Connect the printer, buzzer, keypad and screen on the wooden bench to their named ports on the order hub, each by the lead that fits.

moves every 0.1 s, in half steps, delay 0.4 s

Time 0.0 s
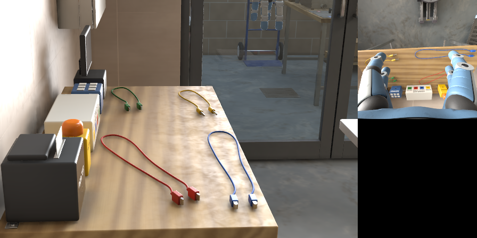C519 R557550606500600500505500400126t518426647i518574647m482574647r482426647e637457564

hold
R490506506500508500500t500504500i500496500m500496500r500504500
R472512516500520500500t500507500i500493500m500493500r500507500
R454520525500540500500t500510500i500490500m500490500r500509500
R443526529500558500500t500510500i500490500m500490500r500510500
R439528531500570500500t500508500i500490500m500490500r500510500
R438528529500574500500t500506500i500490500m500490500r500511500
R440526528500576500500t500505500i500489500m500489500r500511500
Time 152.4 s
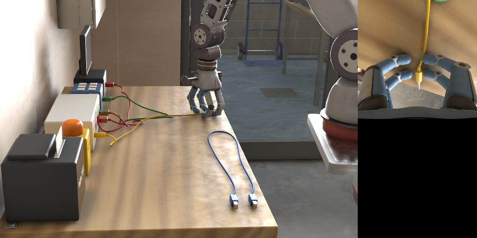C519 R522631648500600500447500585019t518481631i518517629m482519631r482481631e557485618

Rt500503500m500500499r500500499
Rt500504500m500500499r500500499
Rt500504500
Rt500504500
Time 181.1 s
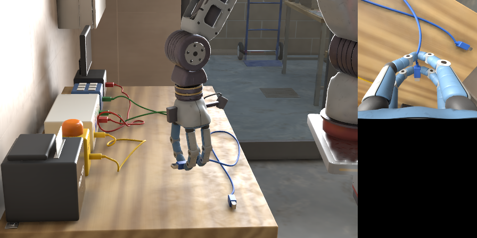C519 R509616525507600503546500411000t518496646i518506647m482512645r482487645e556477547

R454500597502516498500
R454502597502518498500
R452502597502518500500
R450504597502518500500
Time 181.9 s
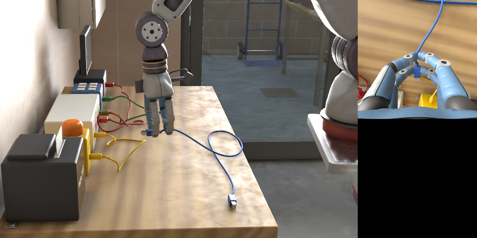C519 R489612567509600502524499403000t518496646i518506647m482512645r482487645e547480569

R431526543502508500500
R440528523
R456520509
R476512500
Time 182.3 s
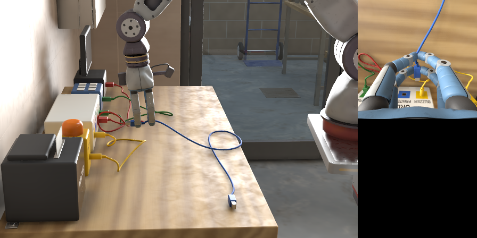C519 R479614585511599500514499401000t518496646i518506647m482512645r482487645e539487579

hold
hold
hold
R492498500
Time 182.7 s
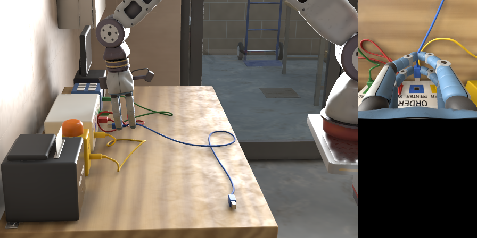C519 R465619593511599501509500400000t518496646i518506647m482512645r482487645e530497583

R484498500
R480500500
R482498500500502498500
R484500498
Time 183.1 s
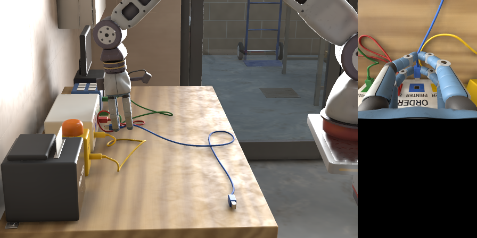C519 R464620593511599501509500400000t518496646i518506647m482512645r482487645e530498583

R486500498500500500500
R488500500
R490498500
R490500498
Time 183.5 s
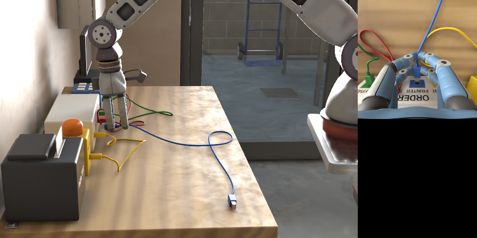C519 R460620593512599501509500400000t518496646i518506647m482512645r482487645e528500583

R490498498
R488498500
R486498500
R484498498
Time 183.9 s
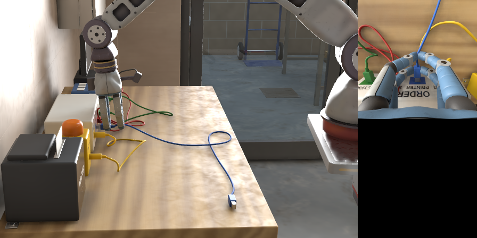C519 R458620593512599501508500400000t518496646i518506647m482512645r482487645e527502583

R486498498
R482496500
R480496498
R478496498
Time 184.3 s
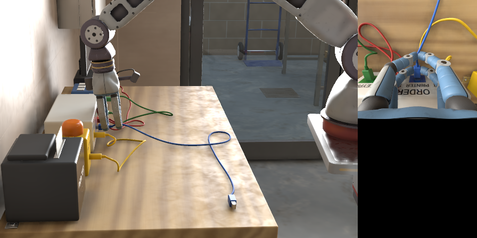C519 R456620593512599501508500400000t518496646i518506647m482512645r482487645e526503583

R480496498
R482494498
hold
hold
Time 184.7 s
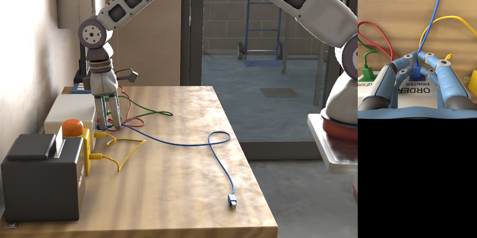C519 R456620593513599501508500400000t518496646i518506647m482512645r482487645e525504583

R490496500
R498496500
R500496500
R502496500
hold
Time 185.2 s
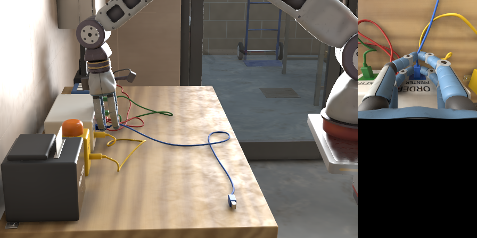C519 R455620593513599501508500400000t518496646i518506647m482512645r482487645e525505582

hold
hold
R498496500t501536473i500451456m500454464r500546465
Rt501525482i500462471m500464476r500536477
